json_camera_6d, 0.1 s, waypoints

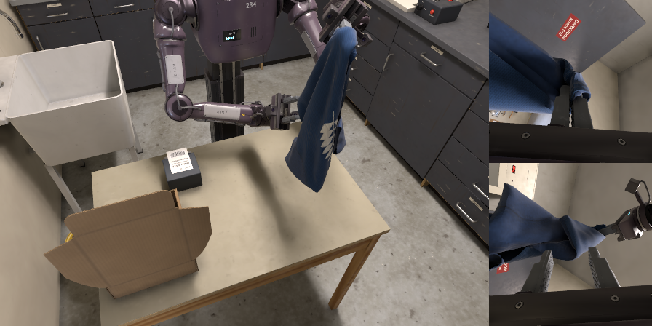R 153 -162 964, 39 1 -92, 6 -100 2, 44. L 209 -263 686, -18 63 -76, 51 -60 -61, 3. Base. Camera 1759, 0 -67 -74
{"right": {"position": [0.153, -0.162, 0.964], "rotation": [0.921, 0.058, 0.386, 0.056, -0.998, 0.017], "gripper": 0.044}, "left": {"position": [0.209, -0.263, 0.686], "rotation": [0.841, 0.497, 0.215, 0.511, -0.600, -0.615], "gripper": 0.003}, "base": [0.000, 0.000, 0.000]}

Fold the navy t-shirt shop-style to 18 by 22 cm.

{"right": {"position": [0.163, -0.162, 0.966], "rotation": [0.922, 0.175, 0.344, 0.136, -0.982, 0.133], "gripper": 0.044}, "left": {"position": [0.208, -0.263, 0.686], "rotation": [0.848, 0.489, 0.205, 0.499, -0.608, -0.618], "gripper": 0.000}, "base": [-0.001, -0.001, 0.000]}
